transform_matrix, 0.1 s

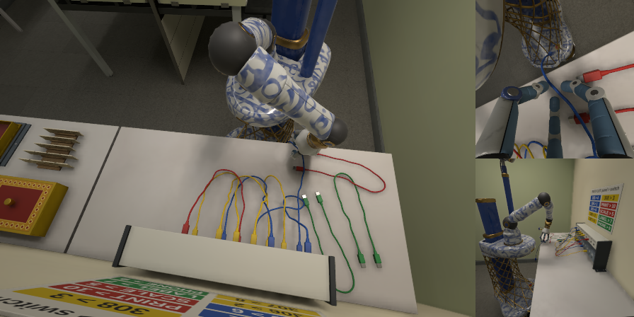R 206 272 834, -19 -29 -94, 52 78 -34, 24, tips 0 -20 147, 17 10 147, -17 10 147. Base. Camera 629 330 1566, -32 -28 -90, -56 83 -5
matrix: -0.835 0.518 -0.187 0.206 0.551 0.784 -0.286 0.272 -0.001 -0.342 -0.940 0.834; gripper: 0.024; thumb: 0.000 -0.020 0.147; index: 0.017 0.010 0.147; middle: -0.017 0.010 0.147
base: 0.000 0.000 0.000

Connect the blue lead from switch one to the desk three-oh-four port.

matrix: -0.835 0.522 -0.178 0.206 0.551 0.787 -0.279 0.271 -0.006 -0.330 -0.944 0.828
